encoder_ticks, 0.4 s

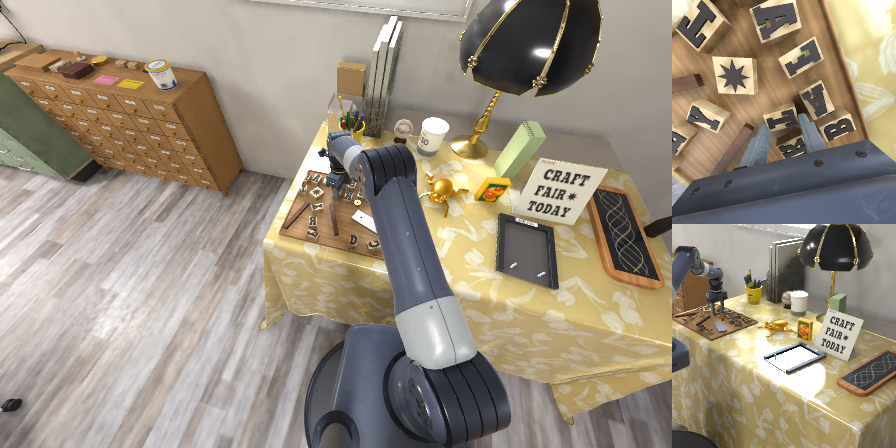R joints -30 75 38 0 67 -47, 615 325 31, 0 0 -100, 98 -22 0, 42. Torso joints 498. Base. Camera 10 173 751, 54 15 -83, 26 -96 0
1703,2903,2481,2048,2807,1512,42,498,0,0,2048

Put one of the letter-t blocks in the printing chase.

1703,2890,2486,2048,2814,1512,35,498,0,0,2048
